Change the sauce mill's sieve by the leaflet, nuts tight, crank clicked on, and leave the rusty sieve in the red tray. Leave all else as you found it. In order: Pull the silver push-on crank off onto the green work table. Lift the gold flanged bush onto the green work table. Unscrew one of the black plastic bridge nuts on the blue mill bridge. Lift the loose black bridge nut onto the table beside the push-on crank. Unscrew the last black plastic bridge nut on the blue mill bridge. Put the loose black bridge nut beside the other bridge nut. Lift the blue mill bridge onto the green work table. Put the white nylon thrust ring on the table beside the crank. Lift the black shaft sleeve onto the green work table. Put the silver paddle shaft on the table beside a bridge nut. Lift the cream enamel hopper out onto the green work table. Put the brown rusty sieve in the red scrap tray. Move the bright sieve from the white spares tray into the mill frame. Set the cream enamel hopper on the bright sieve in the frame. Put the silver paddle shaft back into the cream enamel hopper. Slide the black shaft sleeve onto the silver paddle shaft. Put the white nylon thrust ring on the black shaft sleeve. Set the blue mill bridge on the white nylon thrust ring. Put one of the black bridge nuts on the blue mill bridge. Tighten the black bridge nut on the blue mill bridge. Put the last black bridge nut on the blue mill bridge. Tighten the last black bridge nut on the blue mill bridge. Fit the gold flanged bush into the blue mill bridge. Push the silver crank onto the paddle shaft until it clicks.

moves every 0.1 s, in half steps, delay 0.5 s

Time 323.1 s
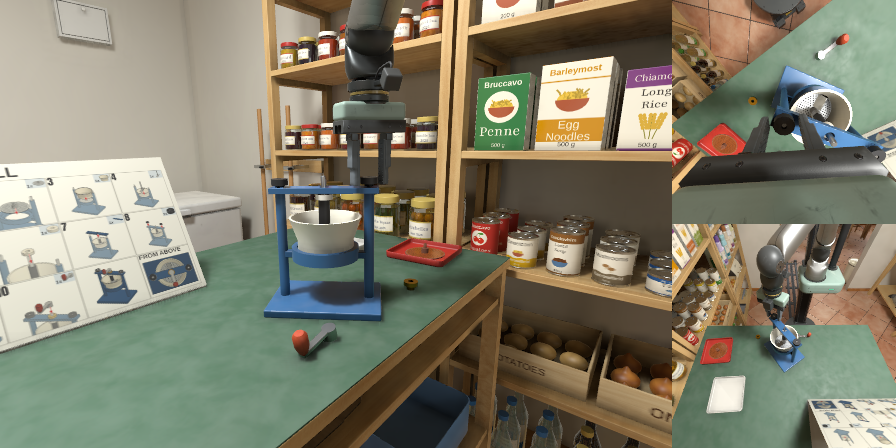C513 R513519400500600501415500447042e527431315

R498500499500394500500
R500500500500394500500
R500500500500396500500
R500500500500396500500
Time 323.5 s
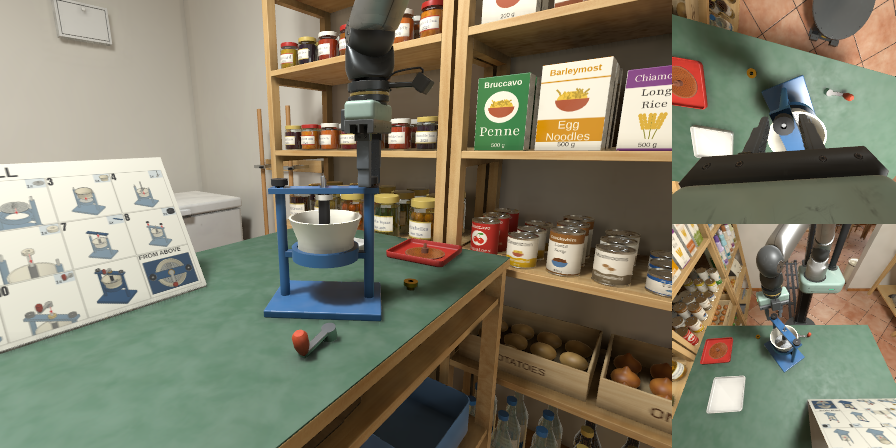C513 R513519400500600500481500402042e531430316

R500498500500394500500
R500498500500394500500
R500500500500420500500
R500502500500462500500
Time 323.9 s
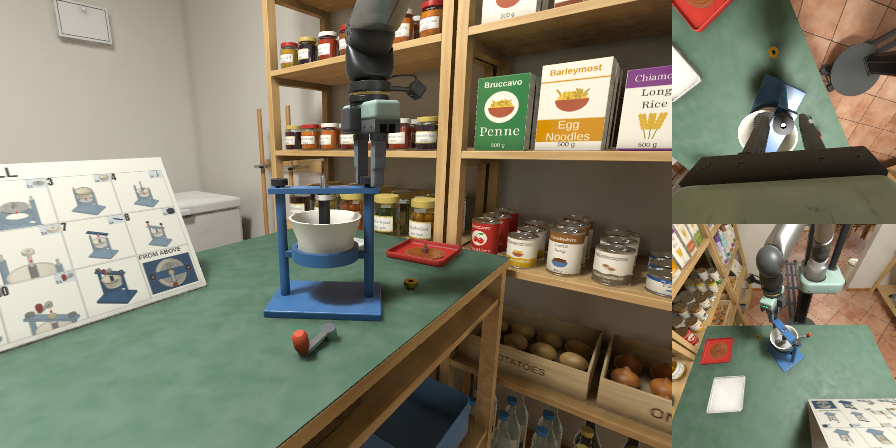C513 R512519399500600500550500413042e535429317

R500500500500490500460
R500500500500500500460
R500500500500502500460
R500500500500502500490
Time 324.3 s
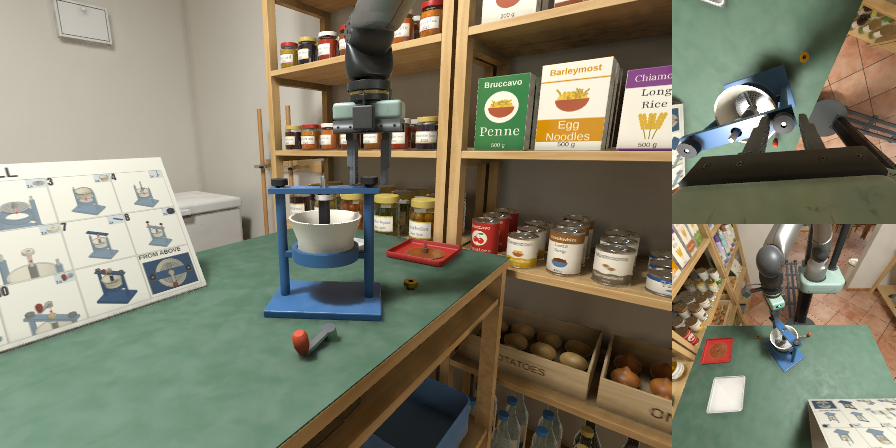C513 R512519400500600500597500475042e540429319

R500500500502526501490
R500500500502568501490
R500500500500596500500
R500500500500604500500
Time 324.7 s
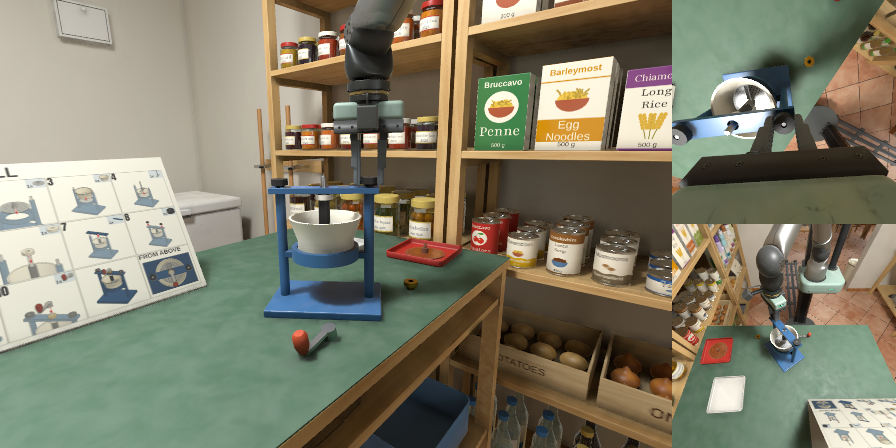C513 R512519400500600500599500484028e541429320

R500500500500606500500
R502500501500606500500
R502502501500606500500e473502491
R503502499500606500500
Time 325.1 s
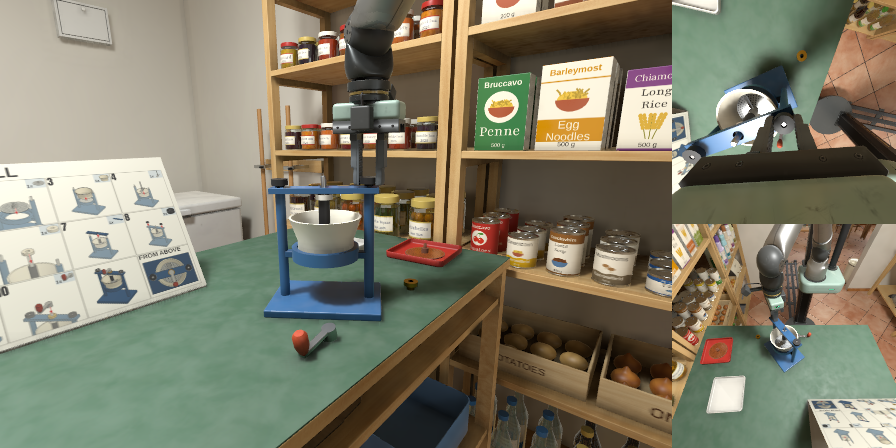C513 R512519400500600500582500443028e539429319

R501502498500606500500
R501502498500606500500
R501502498500606500500
R501502498500606500500
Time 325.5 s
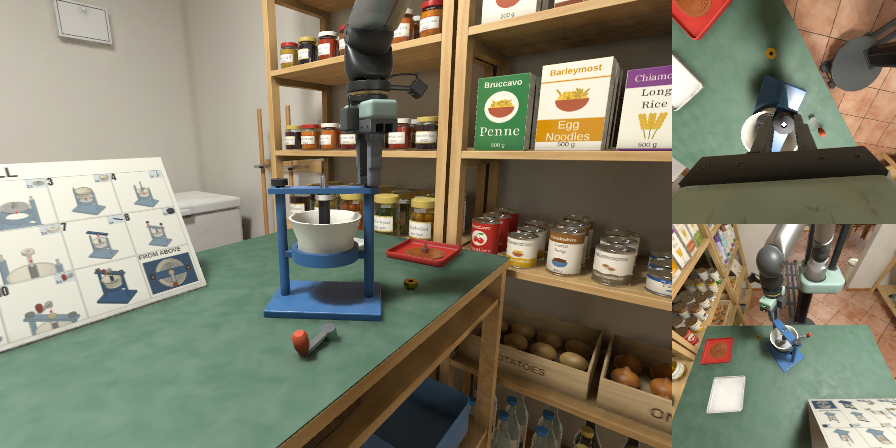C513 R512519400500600500524500403028e535430318

R501502498500606500500
R501502498498604499500
R501502498498604499500e469510494
R501502498500606500500
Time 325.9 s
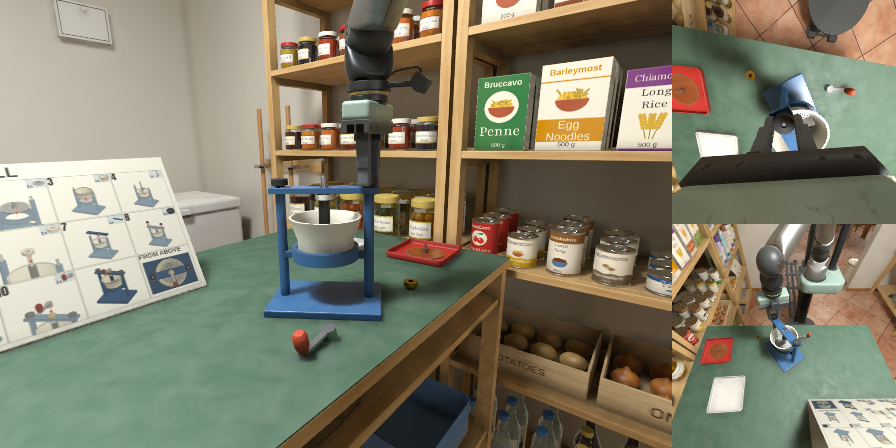C513 R512519400500600501437500422028e528430316

R501502498500606500500
R501502498500606500500
R499502497500606500500
R499502497500606500500
